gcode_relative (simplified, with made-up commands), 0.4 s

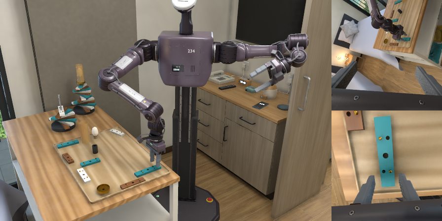R 427 -119 50, 4 -4 -100, -76 -65 0, 44. L 387 334 472, 20 -84 -50, -55 33 -77, 110. Base. Camera 1786 100 951, -91 -11 -41, -12 99 0

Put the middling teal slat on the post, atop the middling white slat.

T1 G91 G1 X0.6 Y-0.6 Z-7.6
